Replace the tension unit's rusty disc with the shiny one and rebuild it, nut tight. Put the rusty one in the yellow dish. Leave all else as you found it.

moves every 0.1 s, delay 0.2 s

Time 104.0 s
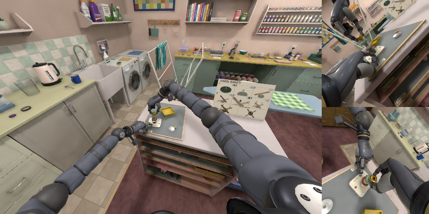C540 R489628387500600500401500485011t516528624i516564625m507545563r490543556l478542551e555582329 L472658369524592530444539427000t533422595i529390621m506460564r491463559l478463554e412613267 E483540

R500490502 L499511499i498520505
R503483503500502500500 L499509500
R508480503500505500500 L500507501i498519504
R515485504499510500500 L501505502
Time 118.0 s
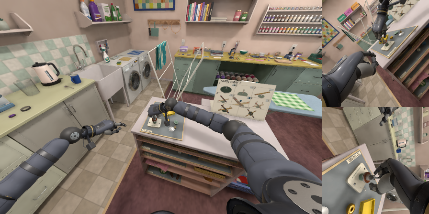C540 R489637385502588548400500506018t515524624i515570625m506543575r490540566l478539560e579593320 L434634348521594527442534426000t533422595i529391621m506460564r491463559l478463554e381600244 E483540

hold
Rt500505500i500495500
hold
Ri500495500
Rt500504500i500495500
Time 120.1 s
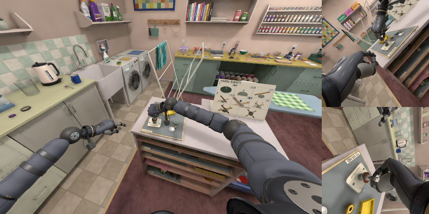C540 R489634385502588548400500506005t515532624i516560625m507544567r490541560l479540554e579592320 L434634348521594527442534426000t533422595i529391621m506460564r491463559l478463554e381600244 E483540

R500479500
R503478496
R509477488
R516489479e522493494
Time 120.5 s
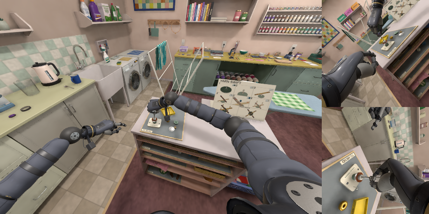C540 R489625385502588548400499505006t515532624i516560625m507545566r490542559l478541553e579589321 L434634348521594527442534426000t533422595i529391621m506460564r491463559l478463554e381600244 E483540

R521512471499501500500
R521533470499502500500
R518544474500502500500
R513548480
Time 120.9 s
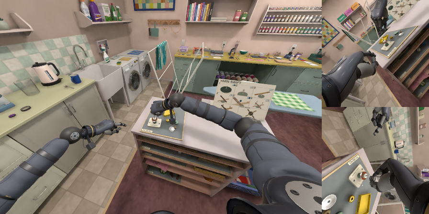C540 R496625375503588548400500507006t515532624i516560625m507545566r490542558l478541553e588587318 L434634348521594527442534426000t533422595i529391621m506460564r491463559l478463554e381600244 E483540

R509549486
R505542492500501500500
R502530497
R500516499
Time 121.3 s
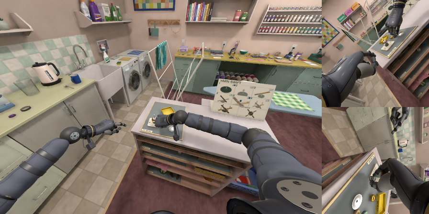C540 R502645367504588548400500508006t515532624i516560625m507545566r490542558l478541553e595594310 L434634348521594527442534426000t533422595i529391621m506460564r491463559l478463554e381600244 E483540

R499506499
hold
hold
hold
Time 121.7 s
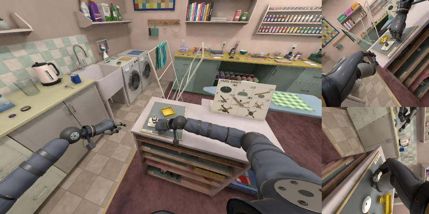C540 R502651367504588548400499509006t515532624i516560625m507545566r490542558l478541553e594598308 L434634348521594527442534426000t533422595i529391621m506460564r491463559l478463554e381600244 E483540

Rt500503499i500497499
Rt500501500i500499500
Rt500498500i500502500
Rt500497500i500503500
Rt500496500i500504500
Rt500494500i499507500m500500502r500500502l500500502
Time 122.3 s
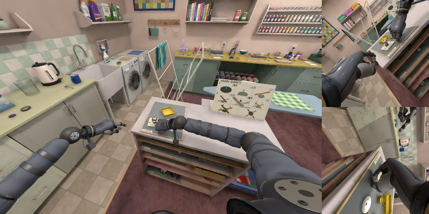C540 R502651367504588548400500509007t515531625i516561626m507545566r490542558l478541553e594598308 L434634348521594527442534426000t533422595i529391621m506460564r491463559l478463554e381600244 E483540

Rt500496500m500501503r500500503
Rt500498500m500499506r500500504l501498503
Rr500500503l501498503
Rm500499504l500500503
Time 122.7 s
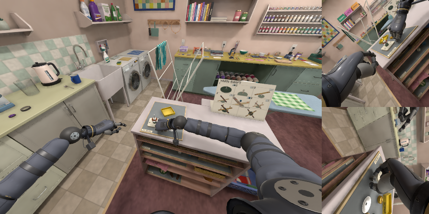C540 R502651367504588548400500509016t515525624i515567626m507545567r490542560l478541554e594598308 L434634348521594527442534426000t533422595i529391621m506460564r491463559l478463554e381600244 E483540

R500495500r500500502l500500503
R500486500m500500502r500500502
R500474501
R500463500r500499501l500500501
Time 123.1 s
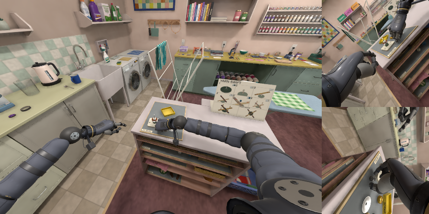C540 R502651367504588548400500509017t515525624i515569626m507544572r490541563l478540558e594598308 L434634348521594527442534426000t533422595i529391621m506460564r491463559l478463554e381600244 E483540

R501456500r500499501
R501454500
R500459500
R500469500r500500501e501485507
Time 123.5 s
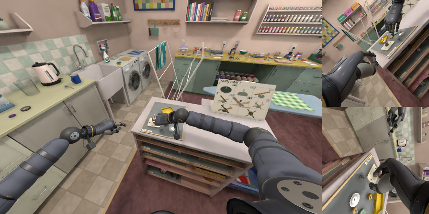C540 R502636367504588548400499509017t515525624i515569626m507544574r490541565l478539559e596592310 L434634348521594527442534426000t533422595i529391621m506460564r491463559l478463554e381600244 E483540

R500481500
R500492500
hold
hold
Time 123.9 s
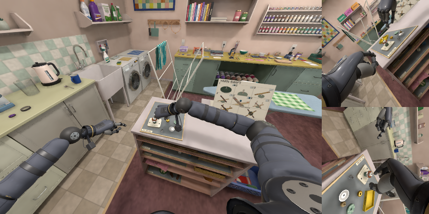C540 R502622367504588548400500509017t515525624i515569626m507544574r490540566l478540559e597586313 L434634348521594527442534426000t533422595i529391621m506460564r491463559l478463554e381600244 E483540

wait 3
R499501500
hold
R500500500
hold
hold
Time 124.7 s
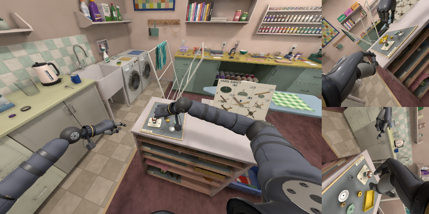C540 R502622367504588548400500509017t515525624i515569626m507544574r490540566l478540559e597586313 L434634348521594527442534426000t533422595i529391621m506460564r491463559l478463554e381600244 E483540

Rt500499500i500502500
Rt500491502i500511502
Rt500478502i500524501
Rt500469499i500531498
Rt500472496i500526496
hold
Rt500492498
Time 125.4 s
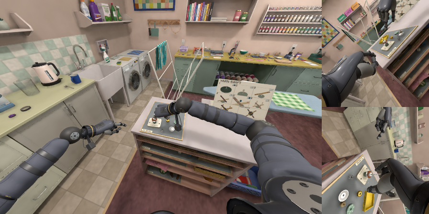C540 R502622367504588548400500509047t515505627i515591627m507544574r490540566l478540559e597586313 L434634348521594527442534426000t533422595i529391621m506460564r491463559l478463554e381600244 E483540

hold
hold
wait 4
R498500503498502501500t500508502i500492502
R496501505496505502500t500516501i500483500
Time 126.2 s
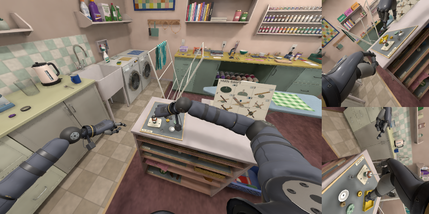C540 R502622367504588548400500509072t515488623i515606623m507544574r490540566l478540559e597586313 L434634348521594527442534426000t533422595i529391621m506460564r491463559l478463554e381600244 E483540

R495501508493509503500t500516499i500483498
R494502511491511504500t500512495i500488492
R492502512491512505500t500509489i501488483
R492503512491513505500t501511485i501489486
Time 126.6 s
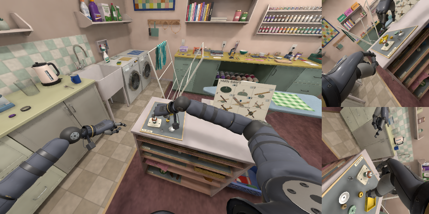C540 R500622369505590542401498516050t515502624i515590624m507544574r490540566l478540559e594587315 L434634348521594527442534426000t533422595i529391621m506460564r491463559l478463554e381600244 E483540

R493503512491513505500t501510487i501490491
R493503512491513505500t501508492i501497498
R493503512490513505500t500503497i500496500
R493504512490513505500t500502499i500499500
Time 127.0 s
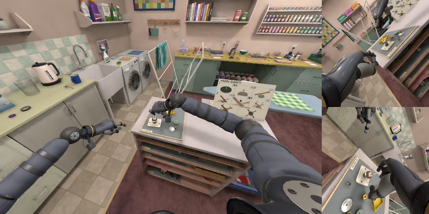C540 R497624374505596528406494535030t516515610i516576608m507544574r490540566l478540559e588589317 L434634348521594527442534426000t533422595i529391621m506460564r491463559l478463554e381600244 E483540

R492503513491513505500t500503499i500497499m500500499r500500499l501500499
R493503513491513505500t500503500i500499500m499500501r500499500l501499500
R493503512491513505500t500501500i500498499m499500500r500500499
R493504512491513505500t500502500i500496499m500500498r500500497l500500498
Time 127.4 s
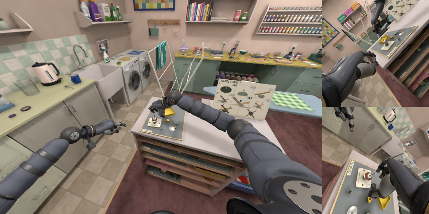C540 R494626378501599513416494553024t516519606i516573608m507544574r490540566l478540559e581591319 L434634348521594527442534426000t533422595i529391621m506460564r491463559l478463554e381600244 E483540

R493505512491513505500t500499500i500499500m500500501r500501500l500500501
R494506511491512504500t501501500i500501501m500500501r500500501l500500501
R495507509493509503500
R497507506496507503500i500502500
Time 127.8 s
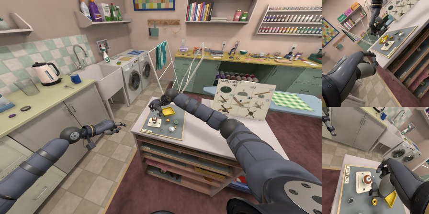C540 R490627383495600499428497570020t516522606i517569607m506544573r490540564l479539558e575592321 L434634348521594527442534426000t533422595i529391621m506460564r491463559l478463554e381600244 E483540

R499504503498504502500
hold
hold
hold
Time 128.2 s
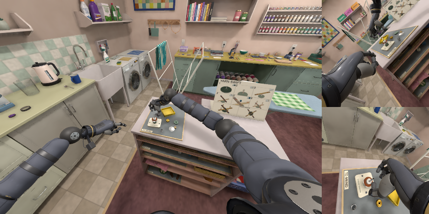C540 R489630386490599492436500577021t517522606i517572608m506544574r490540566l479539560e571593322 L434634348521594527442534426000t533422595i529391621m506460564r491463559l478463554e381600244 E483540

R499511500
R499522500
R499529500
R500529500
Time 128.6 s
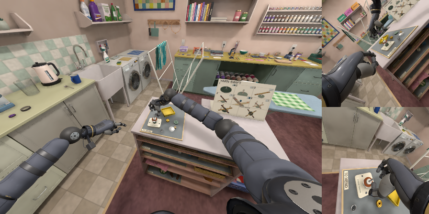C540 R489631386490599492436500577021t517522606i517572607m506544574r490540566l479539560e571594321 L434634348521594527442534426000t533422595i529391621m506460564r491463559l478463554e381600244 E483540

R500522500
R500513500
R500505500
hold
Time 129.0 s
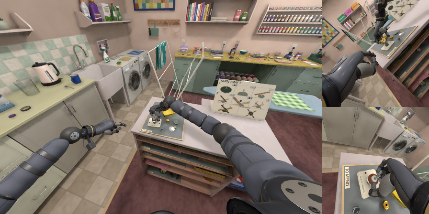C540 R488643386490599492436500577021t517522606i517572607m506544574r490540566l479539560e569598319 L434634348521594527442534426000t533422595i529391621m506460564r491463559l478463554e381600244 E483540

hold
Rt501508500i501492500
R500500500t500512500i501488500
Rt500511500i501488500
Rt500505500i501495500
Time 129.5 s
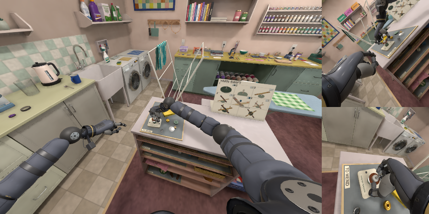C540 R488644386490599492436500577019t517523606i517571608m506544574r490540566l479539560e569599319 L434634348521594527442534426000t533422595i529391621m506460564r491463559l478463554e381600244 E483540

Rt500494499i500499499
Rt500496498i501497498m500500498r500500498l500500498
Rt500498498m500500497r500500497
Rt500502499i500496499m500500497l501500497
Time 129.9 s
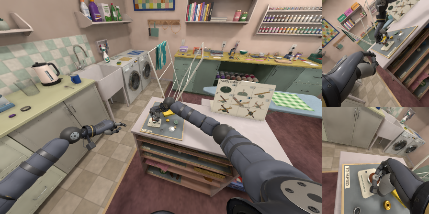C540 R488644386490599492436500577009t517529607i518563608m506544574r490540566l479539560e569599319 L434634348521594527442534426000t533422595i529391621m506460564r491463559l478463554e381600244 E483540

Ri500497499m500500497r500500497l501501497
Rt500502500i500497499m500500497r500500497
Rt500502500i500496499m500500497r500500497l500500498
R500496500i501496499m500500497r500500497l500500498
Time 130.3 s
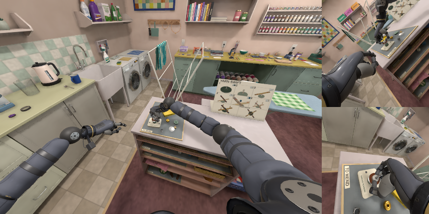C540 R488644386490599492436500577010t517528606i518561607m506544571r490540563l479539557e569599319 L434634348521594527442534426000t533422595i529391621m506460564r491463559l478463554e381600244 E483540

R500489500m500500497r500501498
R500482500e504491504
R501480499m500501498r499501499l500501499
R501480499
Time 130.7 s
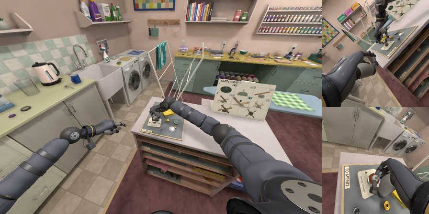C540 R488642386490599492436500577009t517528606i518561608m506544567r491540560l479540554e569598319 L434634348521594527442534426000t533422595i529391621m506460564r491463559l478463554e381600244 E483540

R500480500
R500480500
R500480500
R507480502500502500500
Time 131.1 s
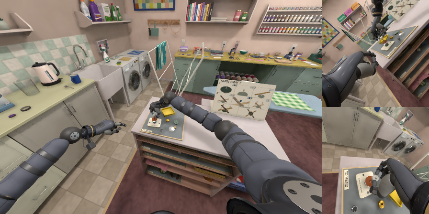C540 R488634386490599492436500577009t517528606i518561608m506545565r490541559l478541553e571594321 L434634348521594527442534426000t533422595i529391621m506460564r491463559l478463554e381600244 E483540

R519481505500505500500
R532489509500508500500
R542504512500510500500
R546516513500510500500
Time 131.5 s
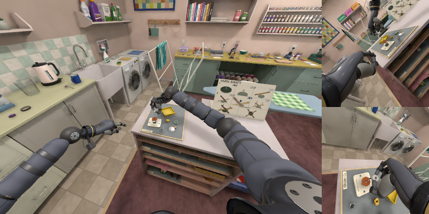C540 R492625387490599493439500579009t517528606i518561608m506545565r490541559l478541553e574591322 L434634348521594527442534426000t533422595i529391621m506460564r491463559l478463554e381600244 E483540

R546522513499509500500
R545525512499508500500e523502488
R544525512500508500500
R544525512501508499500
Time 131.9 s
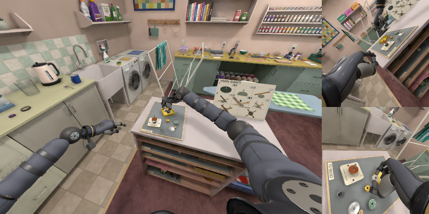C540 R510630393489599494451500587009t517528606i518561608m506545565r490541559l478541553e584592318 L434634348521594527442534426000t533422595i529391621m506460564r491463559l478463554e381600244 E483540

R545525512500507500500
R539528511500506500500
R527535508500505500500
R514534504
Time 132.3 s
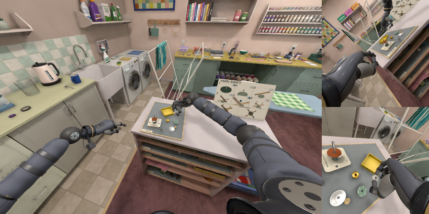C540 R530641398488599495461500592009t517528606i518561608m506545565r490541559l478541553e592594313 L434634348521594527442534426000t533422595i529391621m506460564r491463559l478463554e381600244 E483540

R505525502
R501514500
R500506499
hold
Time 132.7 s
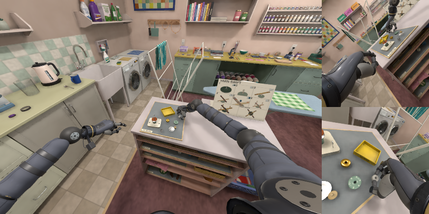C540 R538654400488599495465500594009t517528606i518561608m506545565r490541559l478541553e591597311 L434634348521594527442534426000t533422595i529391621m506460564r491463559l478463554e381600244 E483540

hold
hold
Ri500498499
Rt500500501i500499500
Rt500498500i500502500
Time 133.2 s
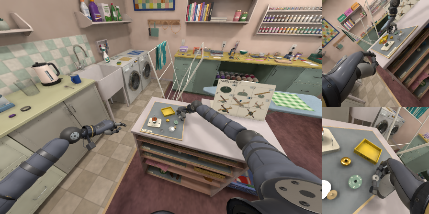C540 R538656400488599495465500594009t517528606i518561608m506545565r490541559l478541553e591598311 L434634348521594527442534426000t533422595i529391621m506460564r491463559l478463554e381600244 E483540

Rt500497500i500503500
Rt500495500i500504500
Rt499493500i499509500m500499502r500500502l500500502
Rt500497500m500499505r500498503l500500503
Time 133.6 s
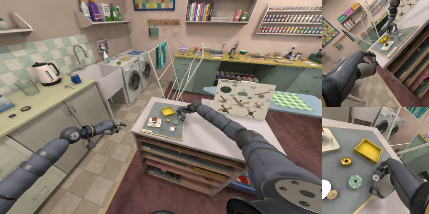C540 R538656400488599495465500594012t517527606i518563608m506545565r490541559l478541553e591598311 L434634348521594527442534426000t533422595i529391621m506460564r491463559l478463554e381600244 E483540

Rt500499500m500500506r500498503
Rt500501500m500500506r500499503
Rm500500504l500500502
R500494500t498492502i498508501m500500503r500500502
